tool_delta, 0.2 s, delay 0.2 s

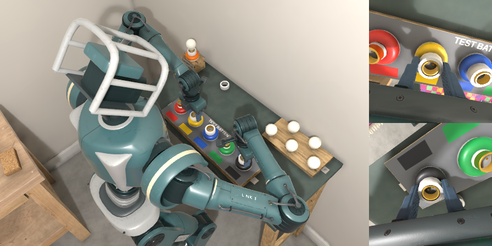R 94 1124 633, 0 100 0, -37 0 93, 39. L -82 1123 845, 1 100 0, 65 0 -76, 39. Base. Camera 1195, -9 81 58, 99 11 0

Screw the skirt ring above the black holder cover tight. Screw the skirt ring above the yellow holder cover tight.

R498500501500499589492 L501500500500499589492 B500500500
